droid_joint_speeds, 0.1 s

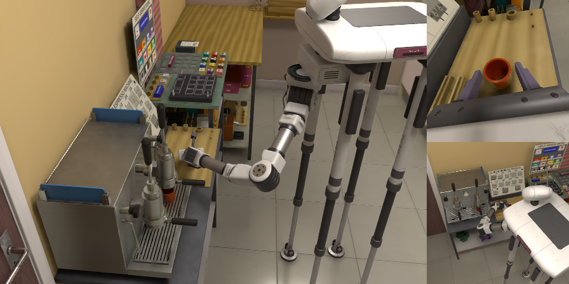R joints -57 63 109 104 71 39 63, 668 -208 50, 0 -84 -54, -100 -1 1, 66. Torso joints 665. Base. Camera 782 1364 1211, -12 -81 -57, -99 15 0

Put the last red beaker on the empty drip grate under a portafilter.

[0.00, -0.01, 0.02, 0.00, 0.01, -0.01, 0.00, 0.40, 0.000, 0.000, 0.000, 0.00]
